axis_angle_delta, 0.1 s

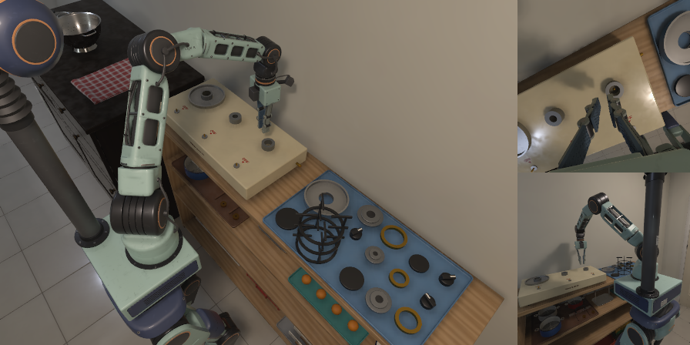R 553 154 162, -1 0 -100, -19 -98 0, 18. Base. Camera -72 -527 980, 43 49 -76, 75 -66 1

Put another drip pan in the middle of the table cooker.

position: 0.5 -5.2 -0.7; rotation: -0.17 -0.10 0.98 2.7
base: 0.0 0.0 0.0
